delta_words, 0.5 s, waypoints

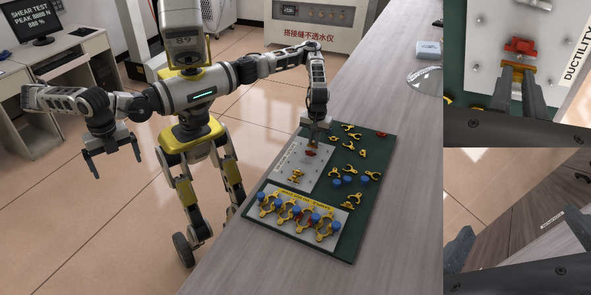R -341 584 669, 0 100 0, 87 0 49, 110. L 299 814 1004, 0 100 0, -85 0 53, 13. Base. Camera 881, -5 63 78, 100 8 0

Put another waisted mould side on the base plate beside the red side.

R right 0 L down 15 tipaway 0 close 13 B500500500
